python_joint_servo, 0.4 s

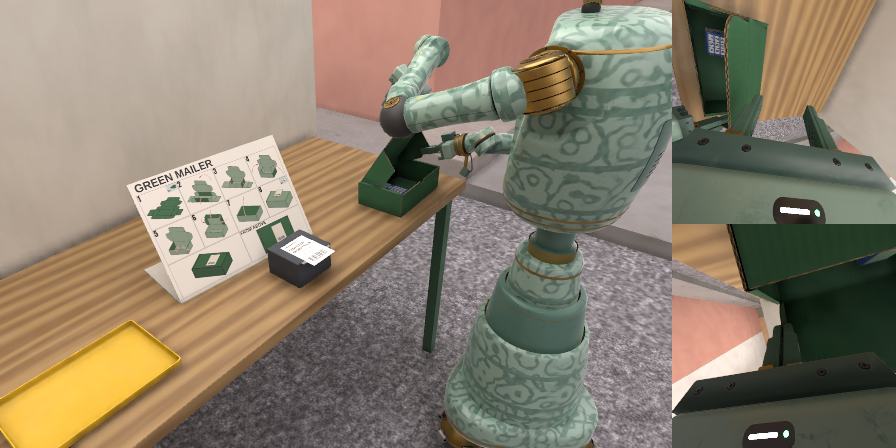R joints 2 16 -41 111 -27 -61 76, 465 -113 126, 93 0 -36, 0 100 1, 2. L joints 70 12 -67 102 86 -131 30, 510 17 290, 51 2 -86, 86 1 51, 58. Torso joints 410. Base. Camera -225 1222 764, 53 -66 -53, -79 -62 -2
right.servo_j([0.039, 0.273, -0.708, 1.936, -0.473, -1.067, 1.333])
right.gripper.move(0.002)
left.servo_j([1.230, 0.211, -1.171, 1.773, 1.500, -2.290, 0.525])
left.gripper.move(0.058)
torso.move(0.410)
base.move(0.000, 0.000, 0.000)

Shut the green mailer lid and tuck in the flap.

right.servo_j([0.041, 0.269, -0.707, 1.931, -0.467, -1.076, 1.328])
right.gripper.move(0.000)
left.servo_j([1.224, 0.218, -1.175, 1.794, 1.500, -2.292, 0.543])
